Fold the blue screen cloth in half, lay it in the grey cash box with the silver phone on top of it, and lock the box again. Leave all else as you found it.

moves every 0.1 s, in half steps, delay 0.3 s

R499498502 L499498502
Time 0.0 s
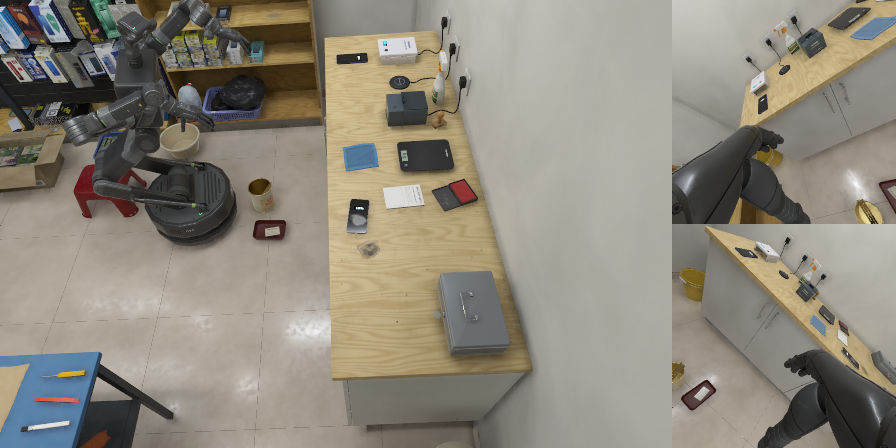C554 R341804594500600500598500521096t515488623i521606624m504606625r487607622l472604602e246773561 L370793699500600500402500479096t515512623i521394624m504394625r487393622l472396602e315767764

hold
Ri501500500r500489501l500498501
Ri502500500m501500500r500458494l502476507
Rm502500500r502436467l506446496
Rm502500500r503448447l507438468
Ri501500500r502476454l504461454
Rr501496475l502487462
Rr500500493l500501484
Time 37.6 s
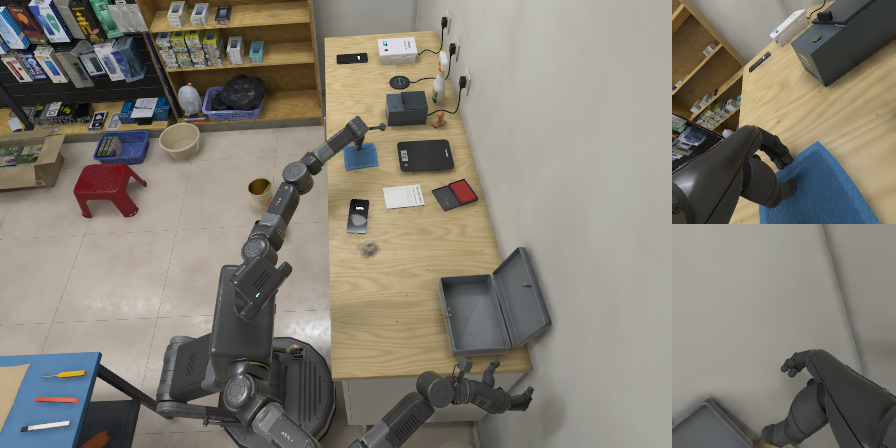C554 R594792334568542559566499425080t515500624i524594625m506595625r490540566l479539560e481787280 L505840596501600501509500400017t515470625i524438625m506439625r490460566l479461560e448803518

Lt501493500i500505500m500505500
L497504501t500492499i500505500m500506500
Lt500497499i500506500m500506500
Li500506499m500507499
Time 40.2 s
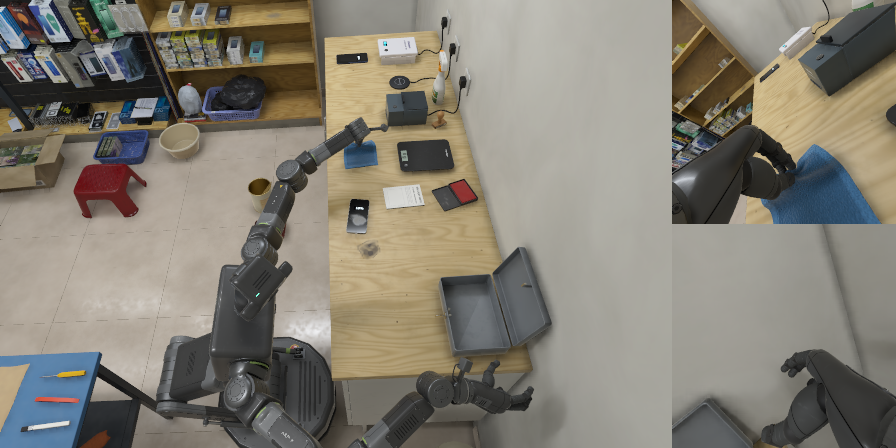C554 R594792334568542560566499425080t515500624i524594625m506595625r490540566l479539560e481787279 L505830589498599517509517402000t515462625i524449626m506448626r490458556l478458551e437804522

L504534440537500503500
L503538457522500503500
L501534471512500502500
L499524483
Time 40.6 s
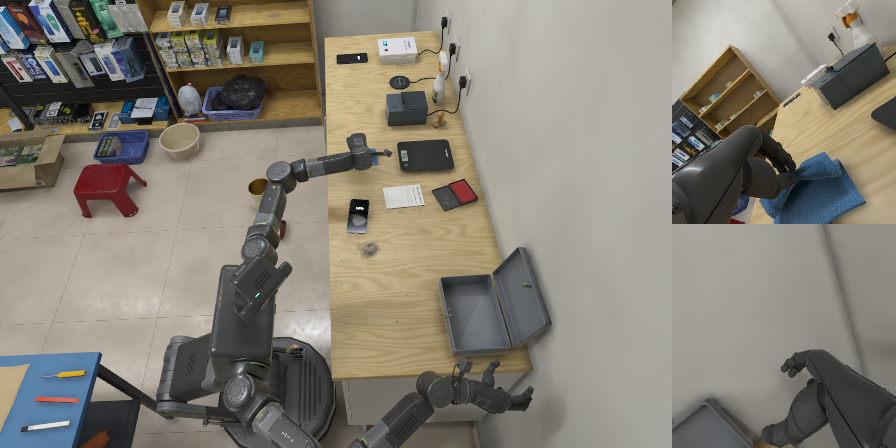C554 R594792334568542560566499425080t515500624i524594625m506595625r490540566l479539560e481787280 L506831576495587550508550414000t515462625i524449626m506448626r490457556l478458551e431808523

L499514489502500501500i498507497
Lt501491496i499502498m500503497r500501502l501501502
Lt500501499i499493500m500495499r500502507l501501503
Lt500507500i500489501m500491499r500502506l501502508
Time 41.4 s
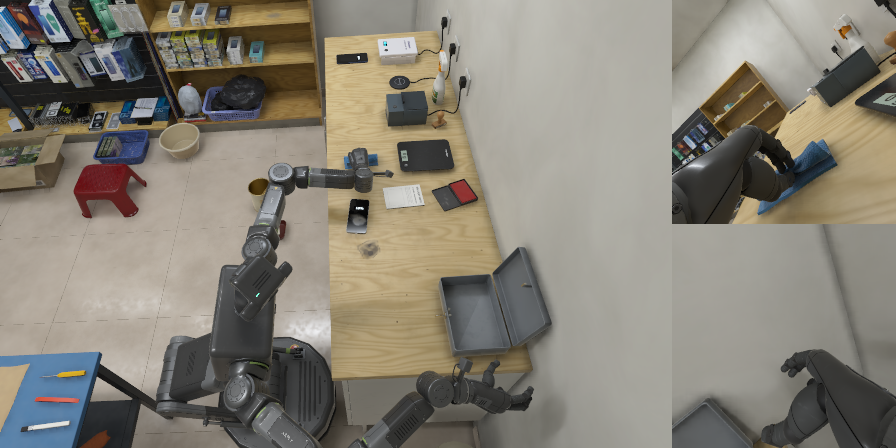C554 R594792334568542559566499425080t515500624i524594625m506595625r490540566l479539560e481787280 L507838571494582557507557419009t515465624i524440626m507441625r490459562l479460556e432809523

Lr500500502
Lr500500502
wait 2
L499494491498500499500t500505500i500495500m500495500
L501490484494500500500
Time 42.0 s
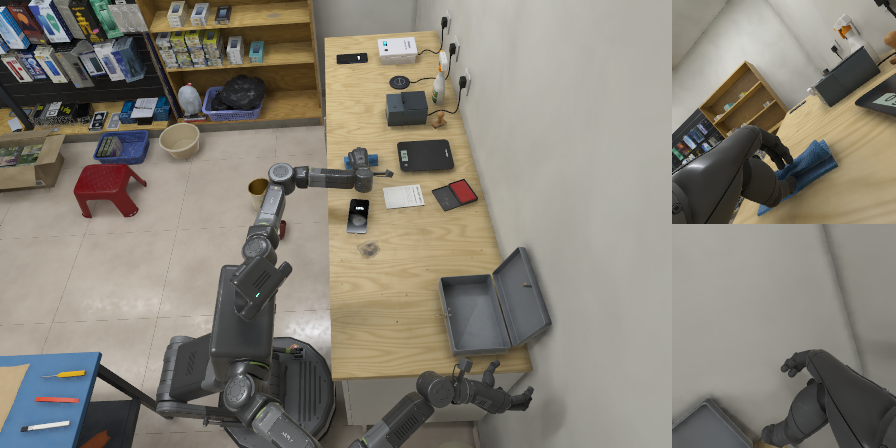C554 R594792334568542559566499425080t515500624i524594625m506595625r490540566l479539560e481787280 L507838571494582557507557418016t515468624i524438625m507437625r490460565l479460559e432809523

L502482475485500500500t500505500
L501474471478502497500i500498500m500498500
L499462483470502497500t500505500i500496500m500496500
L497452501461500496500
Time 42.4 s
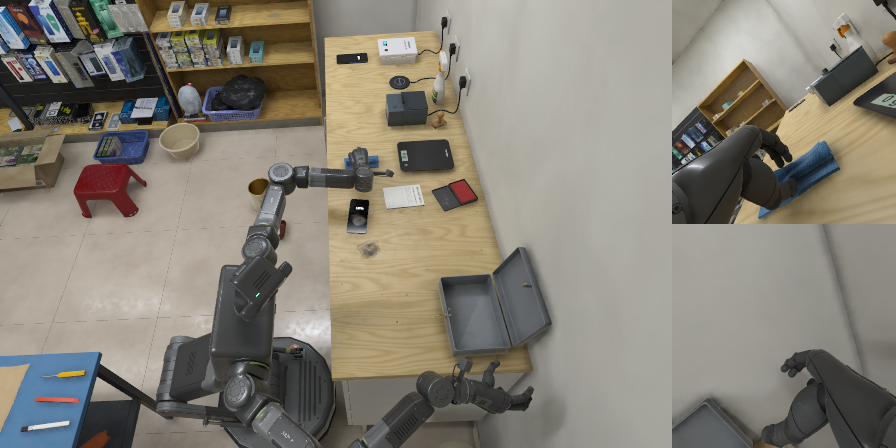C554 R594792334568542559566499425080t515500624i524594625m506595625r490540566l479539560e481787280 L507836568495585553508553416025t515473624i524433625m507433625r490460566l479460559e432808523

L497450530457500497500
L493454554457500497500
L492468571459500495500
L492484571465500497500
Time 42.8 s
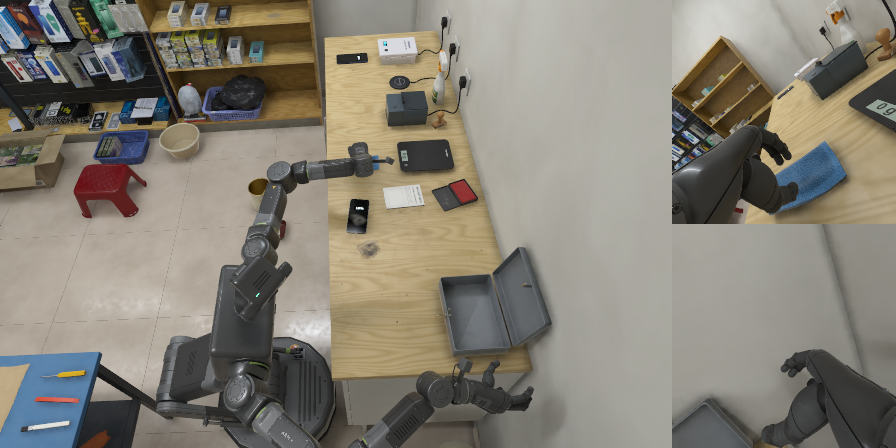C554 R594792334568542559566499425080t515500624i524594625m506595625r490540566l479539560e481787280 L507829568497596529508529405033t515477624i524430625m507429625r490460566l479460559e433806523

L492494556475500498500
L494498538486500498500
L496498520494500498500
hold
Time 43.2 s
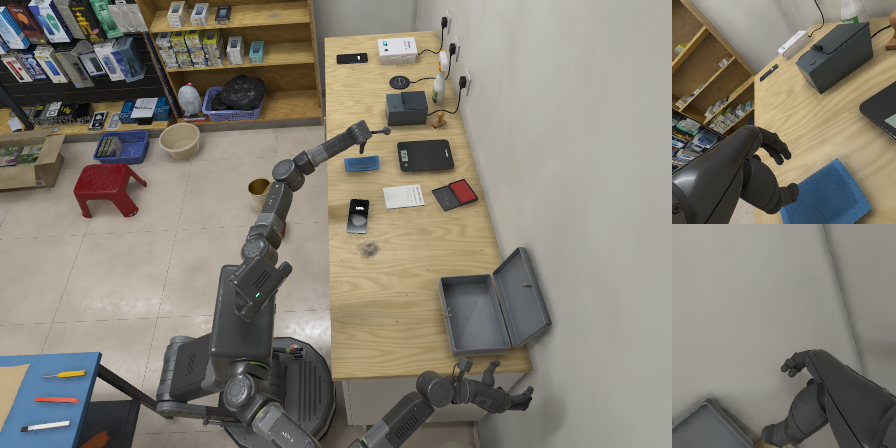C554 R594792334568542559566499425080t515500624i524594625m506595625r490540566l479539560e481787280 L506825581499600502508503400033t515478624i524429625m507429625r490460566l479460559e441802520

hold
hold
hold
L499508491498500499500
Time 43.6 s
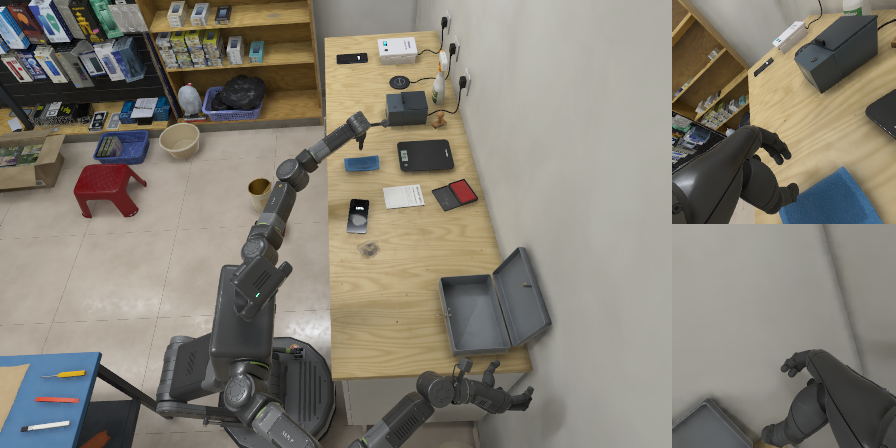C554 R594792334568542559566499425080t515500624i524594625m506595625r490540566l479539560e481787279 L506825583500600500508500400033t515478624i524429625m507429625r490460566l479460559e443801520

L499518485496500499500
L500532479492502499500
L502544473490504499500
L502546475492504499500
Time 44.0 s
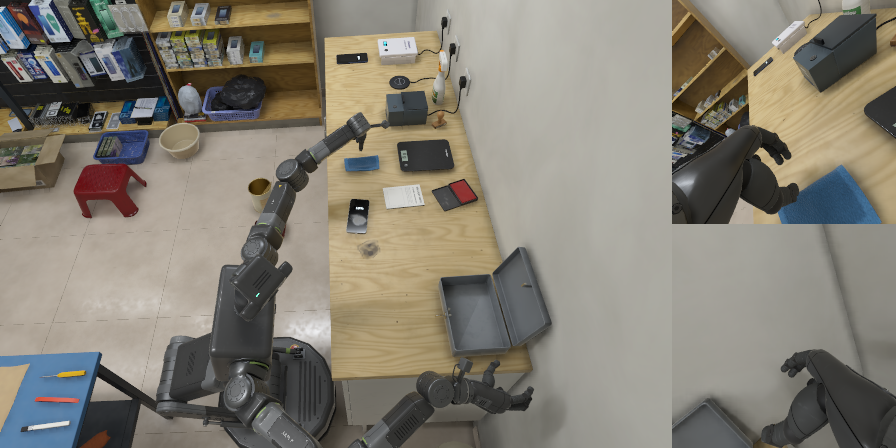C554 R594792334568542559566499425080t515500624i524594625m506595625r490540566l479539560e481787279 L506827582500600498508498400033t515478624i524429625m507429625r490460566l479460559e442802520

L499538483494502500500
L499526489
L500514494
L499504497
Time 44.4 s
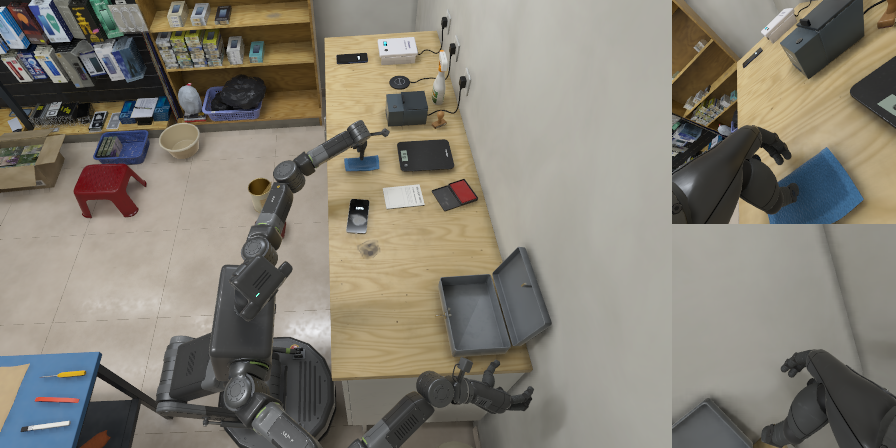C554 R594792334568542559566499425080t515500624i524594625m506595625r490540566l479539560e481787279 L507837578500600492506492400033t515478624i524429625m507429625r490460566l479460559e439805521

hold
hold
hold
L497500497
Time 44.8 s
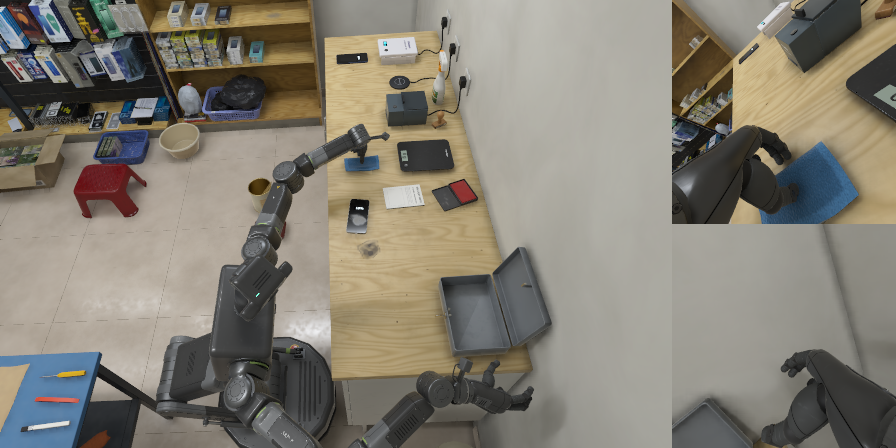C554 R594792334568542559566499425080t515500624i524594625m506595625r490540566l479539560e481787279 L507839577500600492506492401034t515478624i524429625m507429625r490460566l479460559e438805521

L497502497t500497500i500502500m500502500
Lt500495500i500504500m500505500
L498498499
Lt500496500i500504500m500505500
Lt500496500i500504500m500505500
L499500497t500496500i500504500m500505500
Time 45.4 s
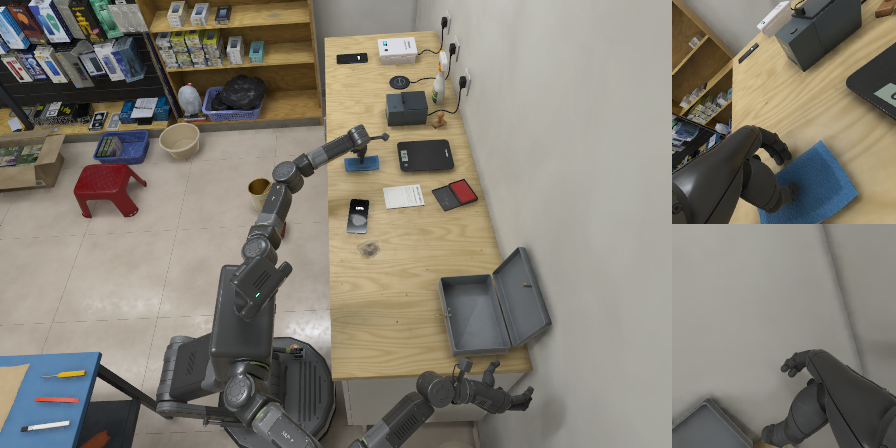C554 R594792334568542559566499425080t515500624i524594625m506595625r490540566l479539560e481787279 L507840577500600492506492401028t515475624i524432625m507432625r490460566l479460559e438806521

Lt500496500i500504500m500505500
L499502497t500496500i500504500m500505500
Lt500495500i500504500m500505500
L496502499t500495500i500504500m500505500
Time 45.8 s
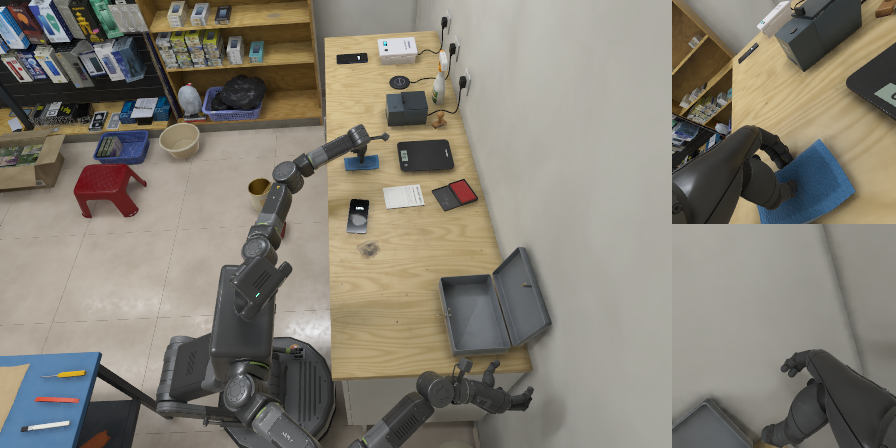C554 R594792334568542559566499425080t515500624i524594625m506595625r490540566l479539560e481787280 L507840577500600492506492401020t515472624i524436625m507438625r490460566l479460559e438806521

Lt501494500i500504500m500505500
L497504501t501493499i500505500m500505500
L497504501t500498499i500505500m500505500
Li499505500m500506500
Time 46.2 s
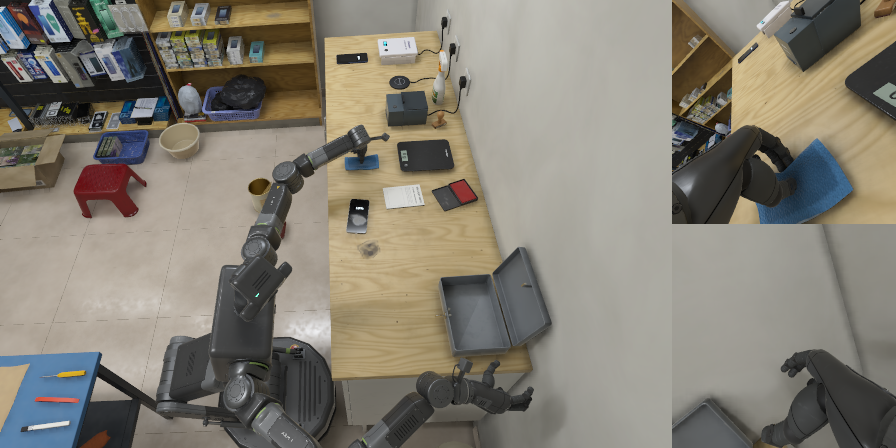C554 R594792334568542560566499425080t515500624i524594625m506595625r490540566l479539560e482787280 L507840576500600492506492401012t514469625i524441625m507443625r490460566l479460559e438806521

Li499505500m500506500
Li500506500m499506500
Li500506499m499504499
Lt501495499i500502499m499504498
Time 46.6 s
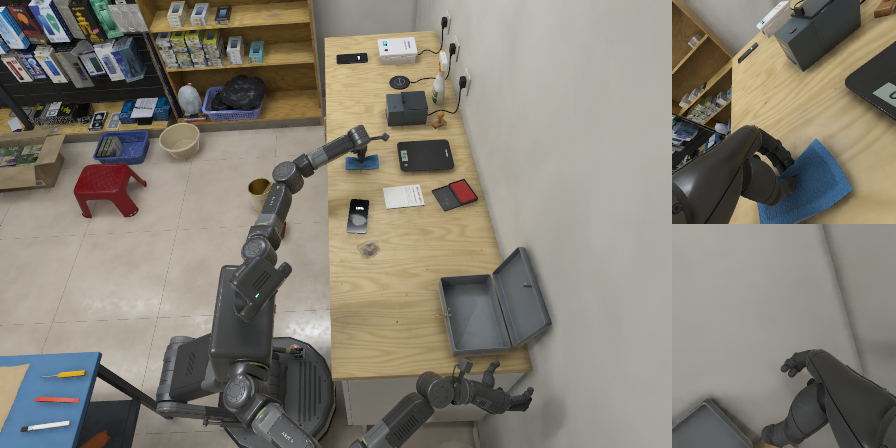C554 R594792334568542560566500425080t515500624i524594625m506595625r490540566l479539560e482787280 L507840577500600492506492401007t514469625i524446626m507449626r490460566l479460559e438806521

Lt501488497i498504498m499507496r500500499l500500499
Lt502481495i497506497m499509495r500500497l500500497
Lt502479494i498508497m499510494
Li498507497r500500497
